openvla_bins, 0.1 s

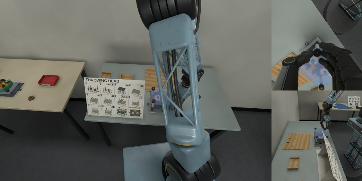R 297 74 886, 0 62 78, -74 53 -42, 21, tips 0 -22 176, 30 16 177, 0 23 179, -30 18 177. Base. Camera 1714, 0 -62 -79

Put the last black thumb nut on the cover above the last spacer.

128 128 128 128 128 128 11 128 128 128 128 128 128 128 129 128 128 128 128 128 128 128
